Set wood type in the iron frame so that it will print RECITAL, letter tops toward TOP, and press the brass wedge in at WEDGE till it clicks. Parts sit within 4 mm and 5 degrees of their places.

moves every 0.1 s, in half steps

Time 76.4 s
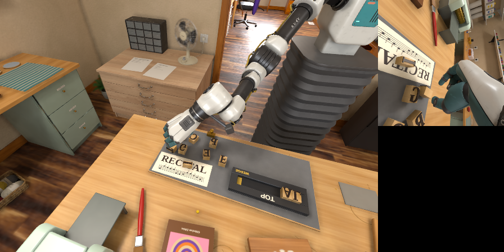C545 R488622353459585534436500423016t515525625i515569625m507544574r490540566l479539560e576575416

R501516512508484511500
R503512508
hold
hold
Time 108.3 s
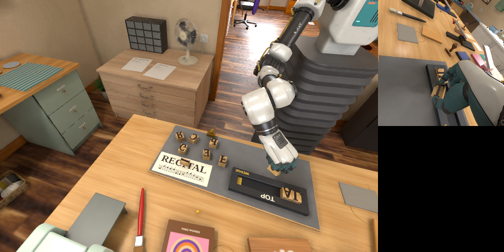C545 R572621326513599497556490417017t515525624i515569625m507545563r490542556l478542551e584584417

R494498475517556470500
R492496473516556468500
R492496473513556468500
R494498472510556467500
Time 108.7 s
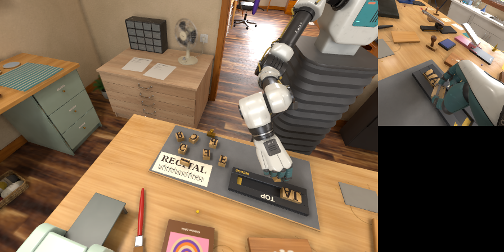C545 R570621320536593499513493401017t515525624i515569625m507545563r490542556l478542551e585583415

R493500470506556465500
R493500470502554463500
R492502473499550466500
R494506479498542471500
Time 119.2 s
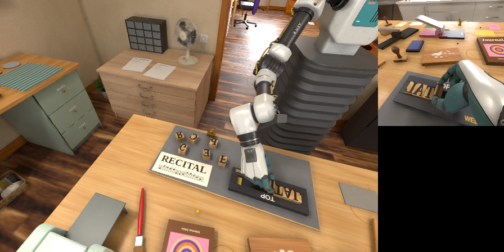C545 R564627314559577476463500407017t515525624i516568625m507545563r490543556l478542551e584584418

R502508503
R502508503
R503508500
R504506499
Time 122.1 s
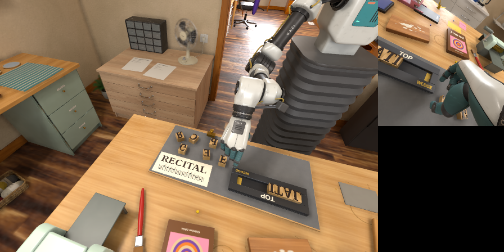C545 R542622335511599495455500411032t515514624i515579625m507543574r490541565l479540559e581589432

R430498573529512556500r500500501l500499501
R430500573531514554500
R427502573533516553500
R427504573533516550500
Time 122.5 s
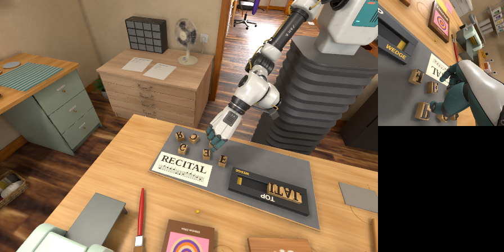C545 R524622352470594518446499416032t515514624i515579625m507543574r490540566l479539560e582591436

R429504569532516546500
R437508563529514541500
R452512549523510530500
R470518533516506518500
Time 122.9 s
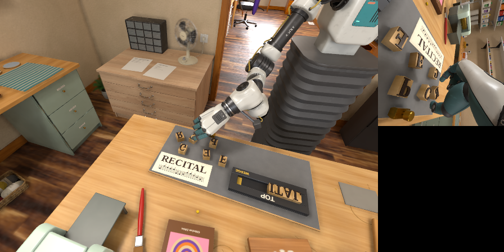C545 R510623365450577538438499421032t515514624i515579625m507543574r490540566l479539560e583592438

R485514516510502507500
hold
hold
hold
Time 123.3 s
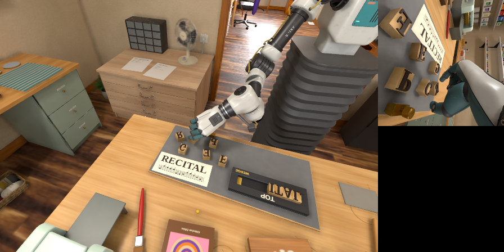C545 R508625367448574542438500422032t515514624i515579625m507543574r490540566l479539560e583592437

R502506499498500501500t500504500i500496500
R500518497t500505500r500500499l500500499
R500526497t500503500r499500500l501500500
R500526500t500505499i500495499r500500499l500500499
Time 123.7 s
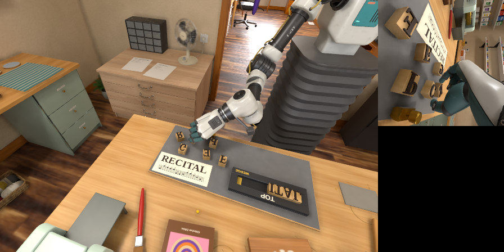C545 R508628367447574542437500422026t515518624i515575625m507543574r490540566l479539559e584592436

R501520502t499500500i499500500r500500501l501500500
R503512500i500501500
R503504500t500498501
Rt500499500
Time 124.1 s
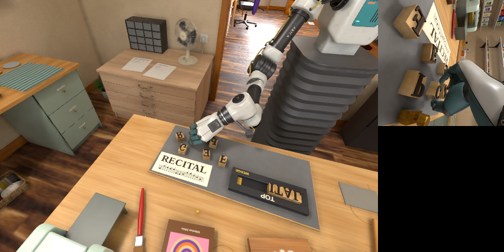C545 R508632366447574542438500422026t515518624i515575625m507543574r490540566l479539559e585593436

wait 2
Rt500511500i500489500
Rt500504500i500497500r500500499
Rt500503500i500497500
Rt500502499i500497499
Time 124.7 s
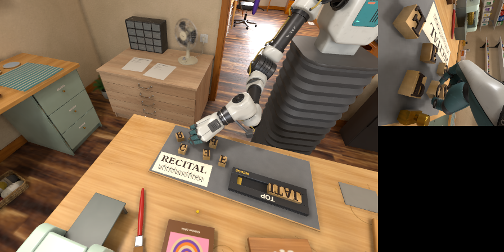C545 R508632366447574542438500422019t515523624i515571625m507543574r490540566l479539559e585593436

Rt501508498i501491498m500500499r500500498l500500499
Rt501513497i501486497m500500497r500500497l500500497
R503486500t501514497i502486497
R503468500m500500497r500500497l501500497
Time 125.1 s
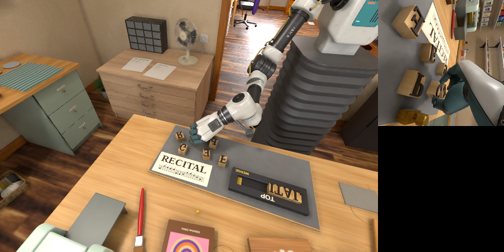C545 R508631366447574542437500422016t515524624i515568625m507543571r490540563l479539557e585593436

R501448502m500500497r500500497l501501497
R501434502m500500497
R501432502m500500497r500500497l500500498
R503440500m500500497r500500497l500500498
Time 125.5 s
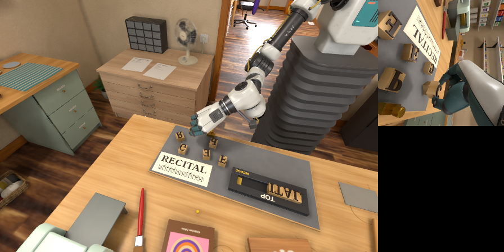C545 R508619366447574541438499422016t515524624i516568625m507543567r491540560l479540554e582591437

R503458500
Rm500500497r500501498l500501498
R503492500
hold
Rm500501498r499501499l500501499
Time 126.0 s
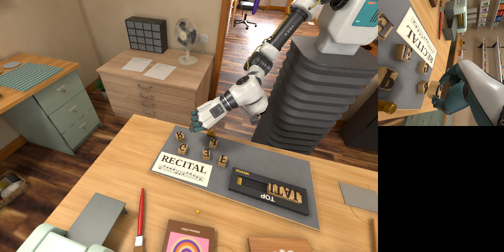C545 R508616366447574542437500422017t515524624i516568625m507544563r490541557l479541551e581590437

hold
hold
Rm500501500r500502499l500501500 B500499501
B498496506
B496491512
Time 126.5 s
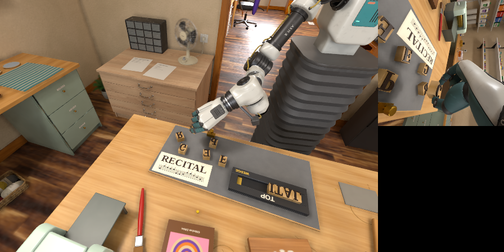C545 R508616365447574541438500421017t515524624i516568625m507545563r490543556l478542551e580590437

B494487519
B493482525
B491478530
B489474535
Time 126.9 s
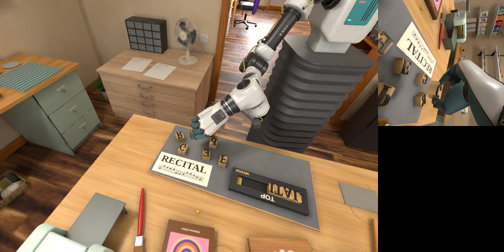C545 R507616357444574537445500416017t515524624i516568625m507545563r490543556l478542551e574590435

B488471540
B487468545
B486465549
B486463551
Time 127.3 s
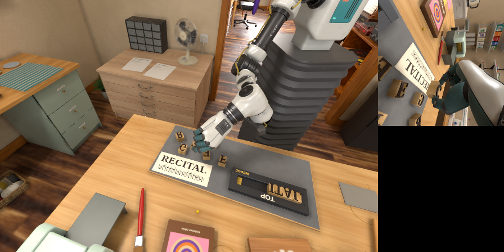C545 R509616343439574528457499410017t515524624i516568625m507545563r490543556l478542551e565590429

B485461554
B485460556
B484459557
B484459557
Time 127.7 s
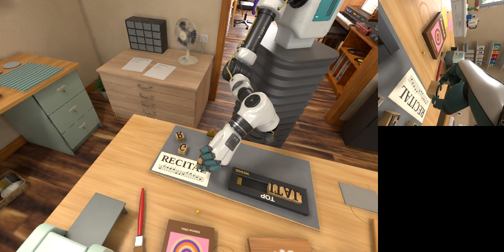C545 R513616326435574518473500404017t515524624i516568625m507545563r490543556l478542551e553590420

B484459557
B485459556
B485461553
B486463551
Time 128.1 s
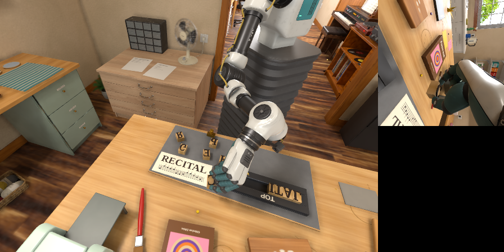C545 R518616311433574508488499401017t515524624i516568625m507545563r490543556l478542551e543590410

B487466548
B488469544
B488472539
B490476534
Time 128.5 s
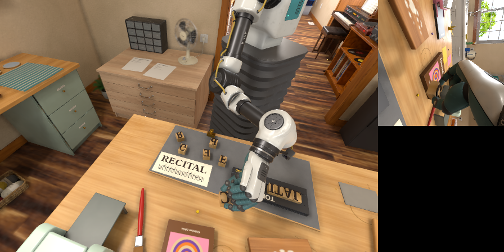C545 R527616298433574498503500400017t515524624i516568625m507545563r490543556l478542551e537590400

B492480529
B493483523
B494487517
Rt502513497i501487497 B497492511
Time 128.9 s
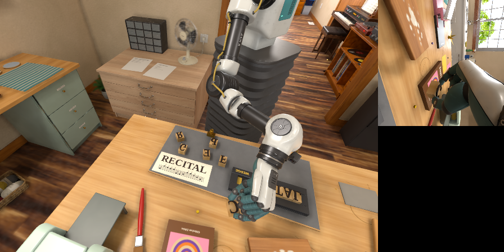C545 R531616293433574493509500400017t515524624i516568625m507545563r490543556l478542551e534590395

hold
hold
hold
R502496503500492500500
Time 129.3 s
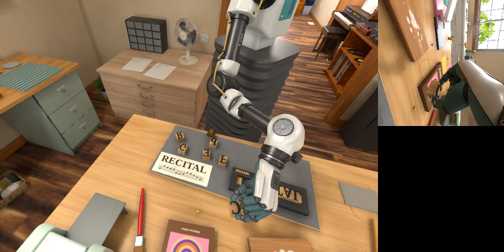C545 R532615293433574493510499401017t516524624i515568625m507545563r490543556l478542551e534590394

R501498504500484497500
R502498509500474497500
R506496511500464497500
R513496518503450498500
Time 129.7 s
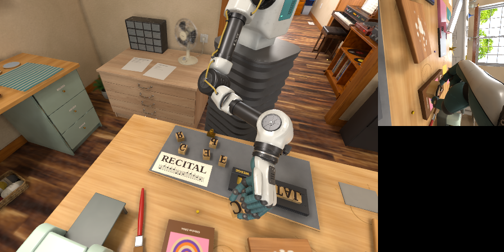C545 R532616293437575480530500405017t516524624i515568625m507545563r490543556l478542551e526590398

R518494521506442501500
R521494524508438501500
R521496524510438503500
R521496524511436504500
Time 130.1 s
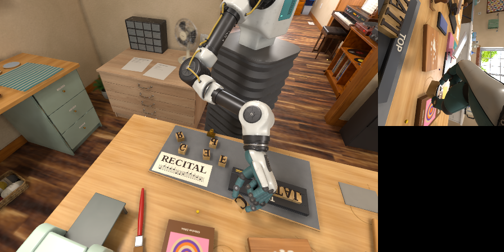C545 R537616297448576460566506425017t516524624i515568625m507545563r490543556l478542551e508582403

R522496523512436506500
R521496522515438506500
R523496520516440505500
R526496521518438504500
